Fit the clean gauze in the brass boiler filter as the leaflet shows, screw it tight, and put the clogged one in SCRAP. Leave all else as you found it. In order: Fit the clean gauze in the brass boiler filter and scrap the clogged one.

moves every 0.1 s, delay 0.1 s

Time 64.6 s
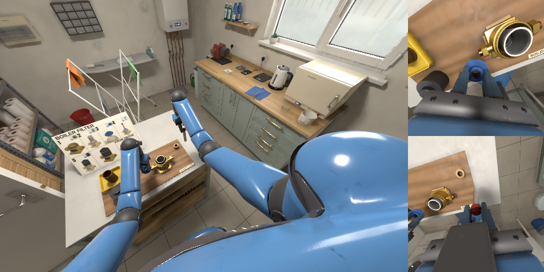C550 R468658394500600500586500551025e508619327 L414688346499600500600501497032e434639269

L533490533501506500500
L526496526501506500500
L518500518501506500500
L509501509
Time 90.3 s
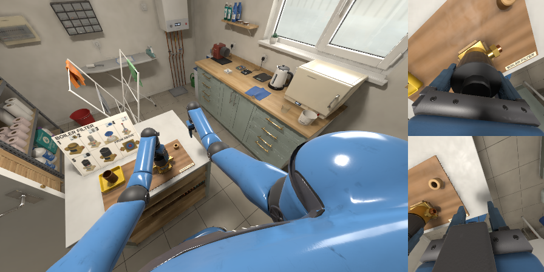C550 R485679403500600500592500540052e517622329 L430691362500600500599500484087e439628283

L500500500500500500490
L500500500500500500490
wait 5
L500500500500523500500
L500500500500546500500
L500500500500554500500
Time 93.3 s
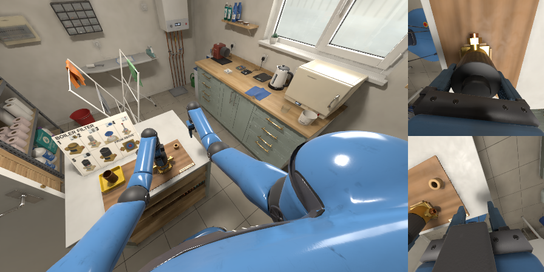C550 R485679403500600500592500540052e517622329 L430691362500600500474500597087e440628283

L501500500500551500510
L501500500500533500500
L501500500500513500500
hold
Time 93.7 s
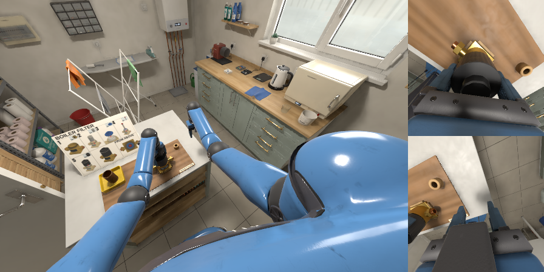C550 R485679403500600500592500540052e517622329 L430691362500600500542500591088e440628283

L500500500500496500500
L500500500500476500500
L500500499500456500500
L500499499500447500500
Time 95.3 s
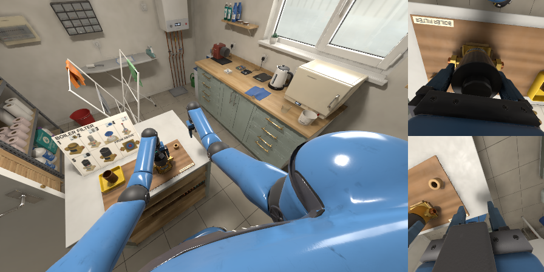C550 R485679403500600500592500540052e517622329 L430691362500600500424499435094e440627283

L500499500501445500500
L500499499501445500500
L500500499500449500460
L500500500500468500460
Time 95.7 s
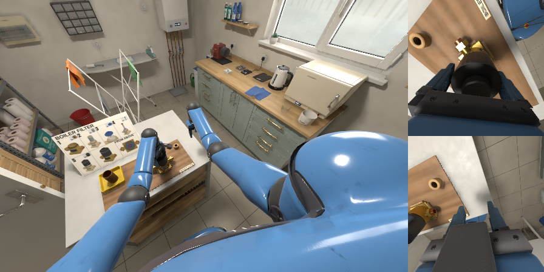C550 R485679403500600500592500540052e517622329 L430691362500600500497500400094e440628283

L500499500500488500460
L500499500500497500500
hold
L500500500500500500460
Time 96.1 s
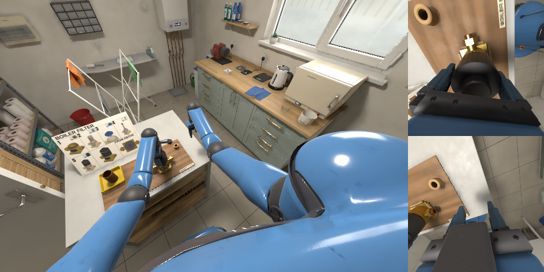C550 R485679403500600500592500540052e517622329 L430691362500600500517500402087e440628283

L500500500500500500490
L500500500500500500490
L500500500500500500490
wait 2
L500500500500523500500
L500500500500545500500
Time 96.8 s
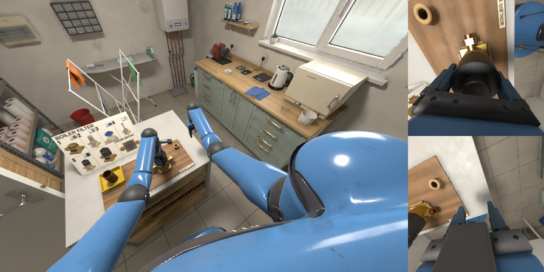C550 R485679403500600500592500540052e517622329 L430691362500600500513500401086e440628283

L500500500500552500500
L500500500500553500500
L500500500500553500500
L500500500500553499500
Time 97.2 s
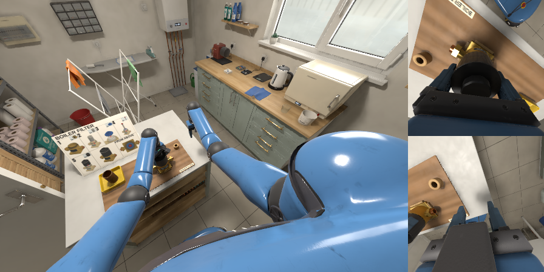C550 R485679403500600500592500540052e517622329 L430691362500600500438500421086e440628283

L500500500500553499500
L501500500500553499500
L501500500500553499500
L501500500500553499500
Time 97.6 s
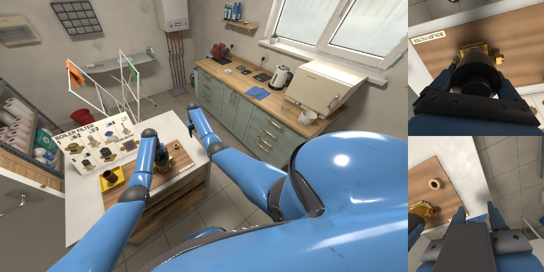C550 R485679403500600500592500540052e517622329 L430691362500600500401500490086e440628283

L501500500500553499500
L501500500500553500500
L501500500500553500500
L501500500499553500500
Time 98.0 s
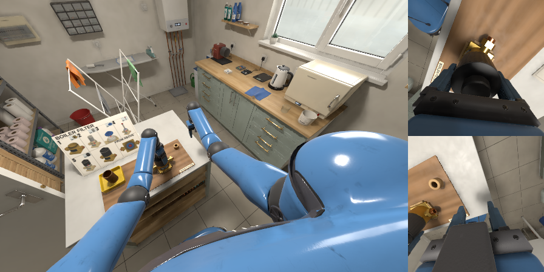C550 R485679403500600500592500540052e517622329 L430692362500600500424500565086e440628283

L501500500499553500500
L501500500499551500500
L501500500499544500500
L501500500499536500500
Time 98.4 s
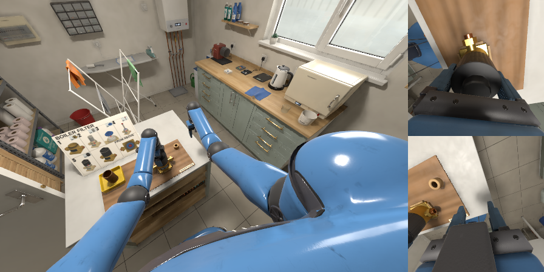C550 R485679403500600500592500540052e517622329 L430692362500600500498500600086e440628283

L501500500499527500500
L501500500499520500500
L501500500499514500500
L501500500499509500500
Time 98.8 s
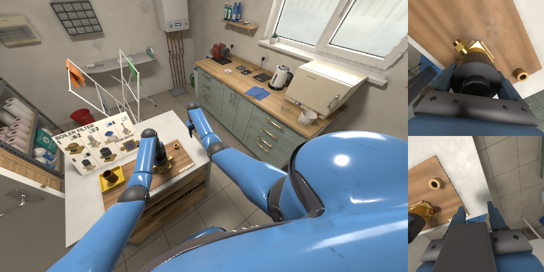C550 R485679403500600500592500540052e517622329 L430692362500600500529500596086e440628283

L501500500499507500500
L501500500500507500500
L501500500500507500500
L501500500499507500500
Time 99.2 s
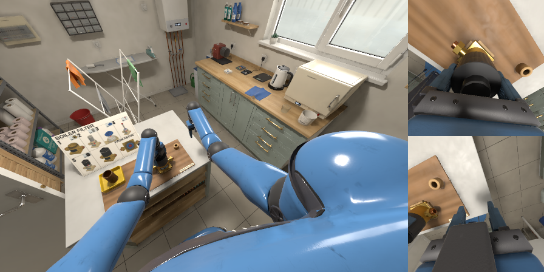C550 R485679403500600500592500540052e517622329 L430692362500600500539500592086e440628283

L501500500499507500500
L501500500500507500500
L501500500500508500500
L501500500500508500500
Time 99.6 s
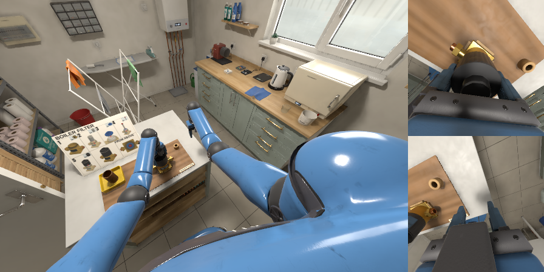C550 R485679403500600500592500540052e517622329 L430692362500600500548500588086e440628283

L501500500500507500500
L501500500500507500500
L501500500500506500500
L501500500500504500500
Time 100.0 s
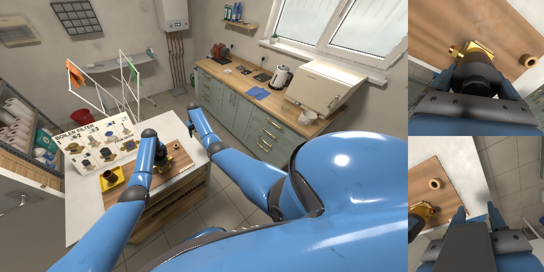C550 R485679403500600500592500540052e517622329 L430692362500600500556500583086e440628283

L501500500500503500500
L501500500500503500500
L501500500500504500500
hold
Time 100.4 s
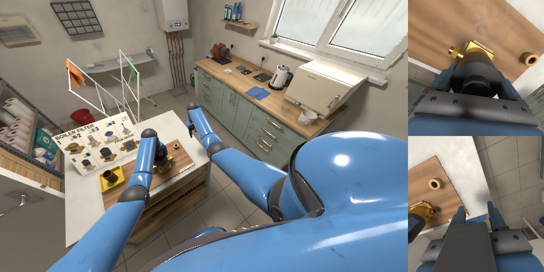C550 R485679403500600500592500540052e517622329 L430692362500600500560500580086e440628283

L501500500500503500500
L501500500500503500500
L501500500500504500500
L500500500500500500500
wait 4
L501500500500500500510
hold
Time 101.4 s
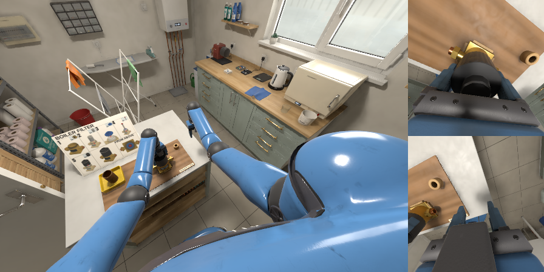C550 R485679403500600500592500540052e517622329 L430692362500600500560500580086e439628283

hold
hold
L500494500
L499482499
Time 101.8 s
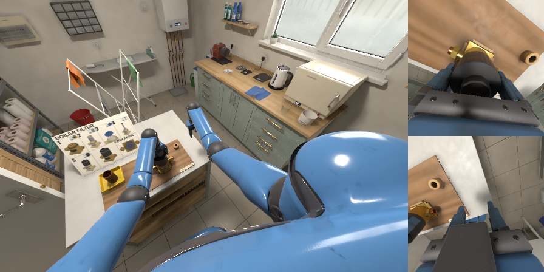C550 R485679403500600500592500540052e516622329 L430691362500600500560500580094e440628283

L499470499
L500460499
L493460498
L477473494
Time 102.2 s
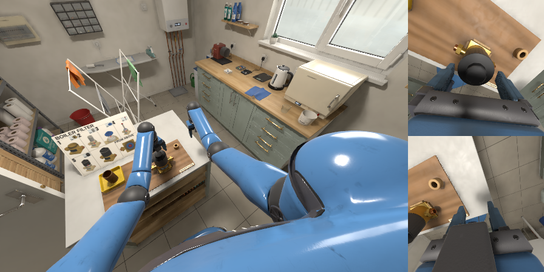C550 R485679403500600500592500540052e517622329 L429676362500600501560499580094e439628283

L463487490
L456494488
L454497488
L453499487
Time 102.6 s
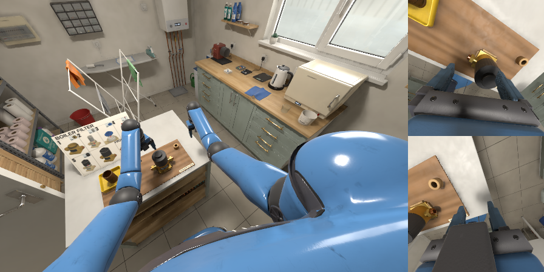C550 R485679403500600500592500540052e517622329 L413672358501600500560499580094e433628281

L455499487
L459499488
L465499491
L473499493
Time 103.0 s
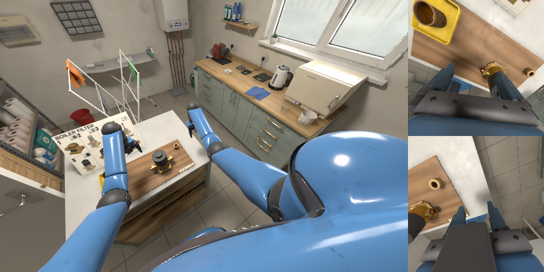C550 R485679403500600500592500540052e517622329 L395672352501600500560499580094e424628279

L483500495
hold
hold
L501499500
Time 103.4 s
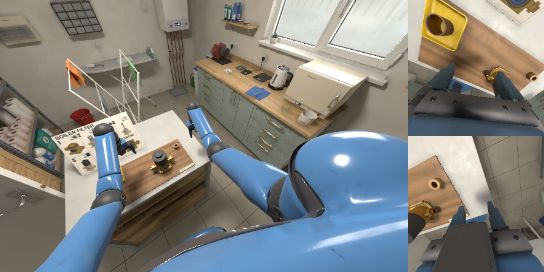C550 R485679403500600500592500540052e517622329 L388672351501600500560500580094e420627279

hold
hold
hold
hold
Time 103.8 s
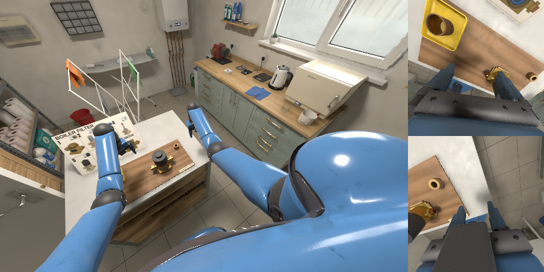C550 R485679403500600500592500540052e516622329 L388672351500600500560500580094e420627279

hold
hold
hold
hold
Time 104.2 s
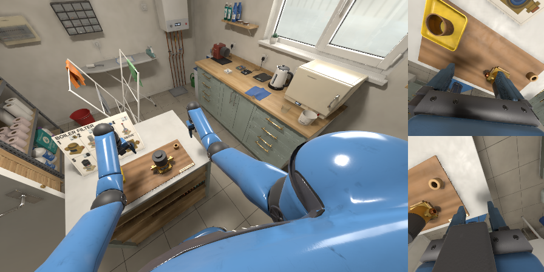C550 R485679403500600500592500540052e517622329 L388672351500600500560500580094e420627279

done
